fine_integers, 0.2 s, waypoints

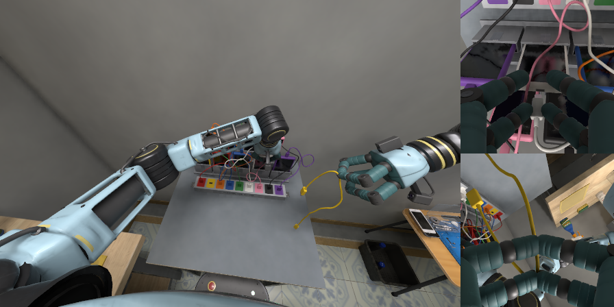R 332 -202 328, -16 78 -60, -84 21 50, 0, tips 19 -3 107, 19 5 108, -19 5 108, -19 -5 108. L 530 -76 186, 37 -10 -92, 2 99 -10, 15, tips 19 16 131, 19 -15 131, -19 -12 130, -19 12 131. Base. Camera 132 7 623, 66 9 -75, 13 -99 0
33171,-20174,32804,-13422,21864,12029,0,1858,-342,10694,1857,514,10769,-1857,495,10821,-1857,-536,10839,53032,-7589,18583,-26,27545,-1435,1496,1904,1577,13113,1857,-1540,13104,-1857,-1188,13029,-1857,1187,13055,0,0,0

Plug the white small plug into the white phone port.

33166,-20168,32801,-13425,21869,12022,0,1858,1237,9024,1857,-1785,7858,-1857,-1845,7840,-1857,1834,7844,52994,-7546,18265,279,27411,-937,1531,1903,1571,13116,1857,-1533,13108,-2157,63,12428,-1657,-128,12508,-34,11,1
